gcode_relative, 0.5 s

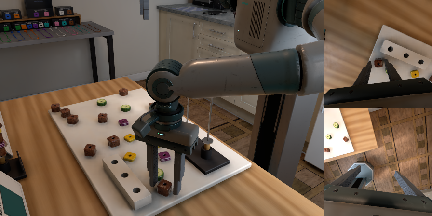R 450 -369 294, 0 0 -100, -14 -99 0, 128. L 613 462 40, 0 0 -100, 73 -69 0, 49. Base. Camera 775 935 496, -27 -85 -46, -95 30 1

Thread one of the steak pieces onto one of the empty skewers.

T2 G91 G1 X-0.4 Y-0.4 Z-0.1 A0.0 B0.0 C-0.1 S27.3
